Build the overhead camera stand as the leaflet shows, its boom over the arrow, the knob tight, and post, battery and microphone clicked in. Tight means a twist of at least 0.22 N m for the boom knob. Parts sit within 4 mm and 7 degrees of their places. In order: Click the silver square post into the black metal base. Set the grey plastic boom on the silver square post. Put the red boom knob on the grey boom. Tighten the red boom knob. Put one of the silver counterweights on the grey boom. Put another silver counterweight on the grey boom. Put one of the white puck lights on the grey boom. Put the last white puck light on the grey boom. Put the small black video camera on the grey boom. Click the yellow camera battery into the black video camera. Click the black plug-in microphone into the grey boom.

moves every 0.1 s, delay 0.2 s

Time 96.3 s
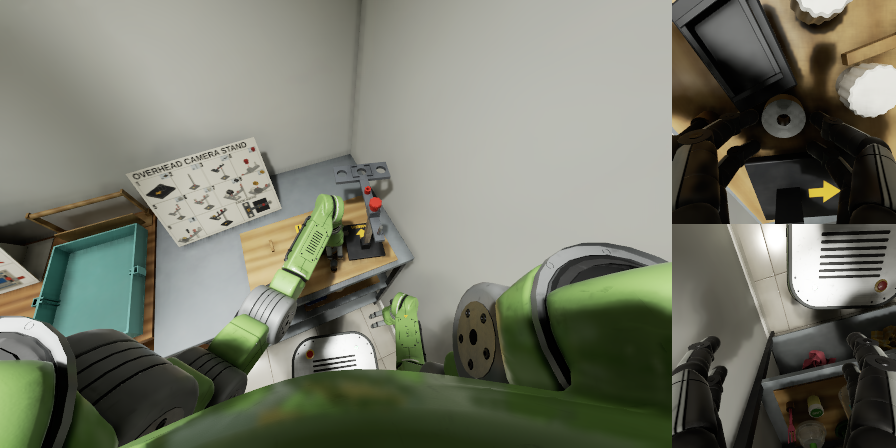C559 R554753285500600500401500487126t518426647i518574647m482574647r482426647e540643227 L499693341509600500503500600052t518534647i518466646m482466647r482534647e462628270 E493559

hold
Lt500494500i500505500m500506500r500494500
Lt500489500i500511500m500511500r500489500
Lt500488500i500512500m500512500r500488500
Lt500488500i500512500m500512500r500488500
Lt500498500i500502500m500506500r500494500
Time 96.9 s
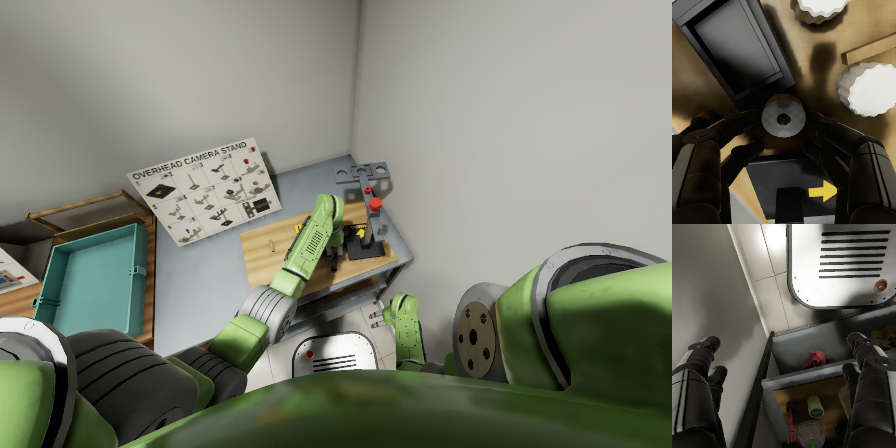C559 R554753285500600500401500487126t518426647i518574647m482574647r482426647e540643227 L499693341509600500503500600040t518527647i518471647m482473647r482527647e462628270 E493559

Lt500485494i500523492m500518492r500482492
Lt500471486i500542479m500534480r500466480
Lt500461478i500552467m500541470r500458470
Lt500462480i500551469m500529480r500471480
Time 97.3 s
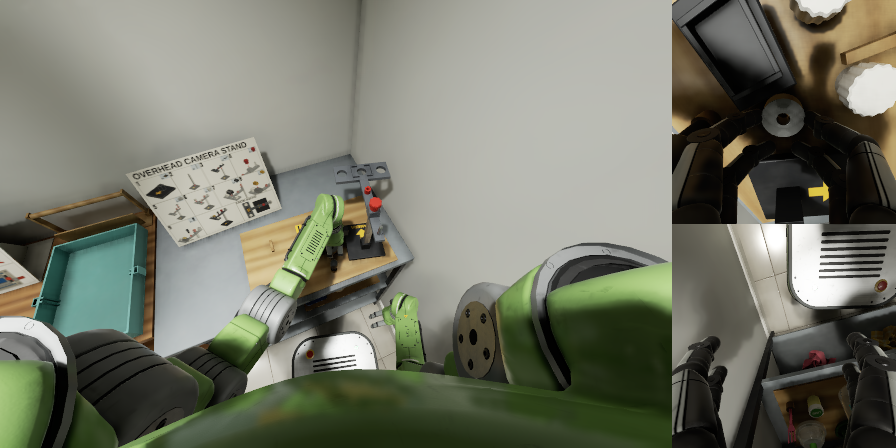C559 R554753285500600500401500487126t518426647i518574647m482574647r482426647e540643227 L499693341508600500503500600037t518526647i518472647m482489643r482511643e462628270 E493559

Lt500461479i500553467m500529480r500471480
Lm500529481
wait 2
L500486500
L500472501
